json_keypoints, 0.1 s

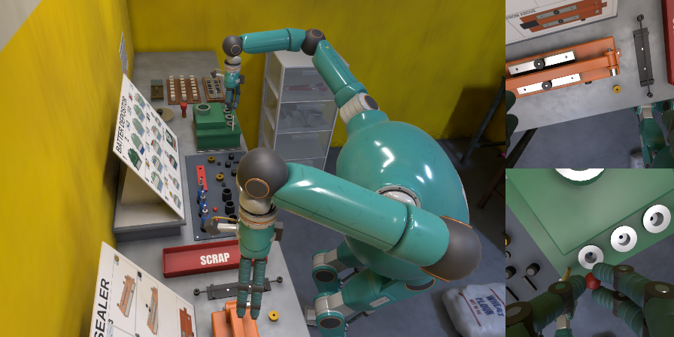R 531 -374 160, -1 -1 -100, -21 -98 1, 4, tips 0 -11 146, 12 11 147, -12 9 146. L 393 464 301, 0 0 -100, 0 -100 0, 126, tips 0 75 145, 12 -74 147, -12 -74 147. Base. Camera 397 858 862, 2 -78 -63, -99 -8 7
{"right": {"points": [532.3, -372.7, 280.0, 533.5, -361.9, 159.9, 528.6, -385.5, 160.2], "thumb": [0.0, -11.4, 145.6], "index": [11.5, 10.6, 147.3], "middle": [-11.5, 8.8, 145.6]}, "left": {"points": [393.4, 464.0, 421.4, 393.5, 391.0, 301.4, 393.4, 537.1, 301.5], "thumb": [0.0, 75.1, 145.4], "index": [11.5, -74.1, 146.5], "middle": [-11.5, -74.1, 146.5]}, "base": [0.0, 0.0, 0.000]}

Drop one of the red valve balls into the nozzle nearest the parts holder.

{"right": {"points": [532.7, -372.2, 254.7, 533.5, -363.4, 134.7, 529.4, -382.9, 134.8], "thumb": [0.0, -4.9, 142.9], "index": [11.5, 3.2, 144.4], "middle": [-11.5, 6.5, 144.5]}, "left": {"points": [393.6, 464.0, 421.1, 393.6, 391.0, 301.1, 393.6, 537.1, 301.2]}}
